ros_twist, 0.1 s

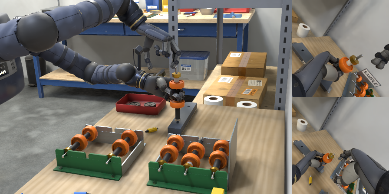R 636 26 238, 6 -8 -100, 99 10 5, 54, tips 15 13 124, 24 82 125, 6 81 125, -10 41 63, -21 39 59. L 684 55 124, 56 -80 -24, -79 -60 16, 0, tips 16 -43 122, 24 -51 125, 7 -49 124, -10 -43 56, -22 -41 51. Base. Camera 804 -1071 523, -19 92 -33, 98 18 -4

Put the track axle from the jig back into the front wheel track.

right_twist: {linear: {x: -0.092, y: -0.246, z: -0.022}, angular: {x: 0.08, y: 0.01, z: -0.22}}
right_gripper: {position: 0.053}
right_thumb: {thumb_x: 0.000, thumb_y: 0.000, thumb_z: 0.000}
right_index: {index_x: 0.000, index_y: 0.000, index_z: 0.000}
right_middle: {middle_x: 0.000, middle_y: 0.000, middle_z: 0.000}
right_ring: {ring_x: 0.000, ring_y: -0.001, ring_z: 0.014}
right_little: {little_x: 0.000, little_y: 0.000, little_z: 0.000}
left_twist: {linear: {x: -0.002, y: -0.009, z: 0.102}, angular: {x: 0.00, y: 0.00, z: 0.00}}
left_gripper: {position: 0.000}
left_thumb: {thumb_x: 0.000, thumb_y: 0.000, thumb_z: 0.000}
left_index: {index_x: 0.000, index_y: 0.000, index_z: 0.000}
left_middle: {middle_x: 0.000, middle_y: 0.000, middle_z: 0.000}
left_ring: {ring_x: 0.000, ring_y: 0.000, ring_z: 0.000}
left_little: {little_x: 0.000, little_y: 0.000, little_z: 0.000}
cmd_vel: {linear: {x: 0.001, y: 0.000}, angular: {z: -0.01}}
